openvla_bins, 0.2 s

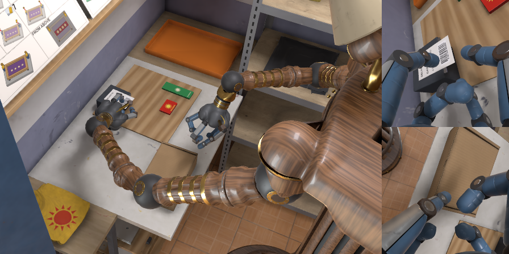R 38 69 1738, -40 83 40, -74 -54 39, 15, tips 0 0 179, 34 0 132, 0 34 133, -34 0 133. L -304 -85 1931, 17 -30 94, 97 23 -10, 1, tips 0 47 179, 27 0 179, 0 26 114, -40 0 179. Base. Camera 1555, 7 -65 -76

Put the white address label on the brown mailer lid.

128 128 128 128 128 128 20 128 128 128 128 128 128 128 128 128 128 128 128 133 128 149 128 128 128 2 128 128 128 128 128 128 128 128 128 128 128 128 128 128 128
